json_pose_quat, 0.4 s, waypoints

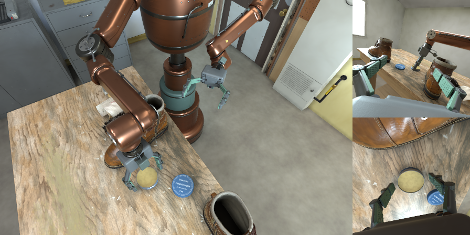R 579 -680 26, 17 0 -98, 0 100 -1, 109. L 535 -363 166, 39 -92 0, -92 -39 0, 138. Camera 835 -751 728, -44 38 -81, 67 74 -1
{"right": {"position": [0.579, -0.680, 0.026], "rotation": [0.087, -0.003, 0.996, -0.002], "gripper": 0.109}, "left": {"position": [0.535, -0.363, 0.166], "rotation": [0.391, 0.588, -0.390, 0.590], "gripper": 0.138}}

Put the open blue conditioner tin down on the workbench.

{"right": {"position": [0.564, -0.687, 0.094], "gripper": 0.138}, "left": {"rotation": [0.392, 0.588, -0.390, 0.591]}}
